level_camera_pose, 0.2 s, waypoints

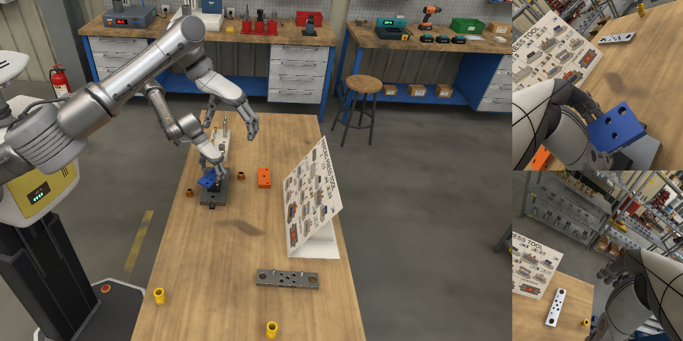R -50 458 741, 0 100 0, 96 0 -29, 104, tips 9 -10 133, 25 112 135, 7 113 135, -11 113 131. L -151 904 1078, -1 100 0, -85 0 52, 49, tips 13 -18 134, 27 -84 135, 7 -84 135, -11 -46 60. Base. Camera 1031, 2 63 78, 100 -3 0
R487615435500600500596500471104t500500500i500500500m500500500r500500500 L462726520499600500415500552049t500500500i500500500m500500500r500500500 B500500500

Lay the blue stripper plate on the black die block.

L463725524500600500407500537035t504457485i497523495m499522493r500501501
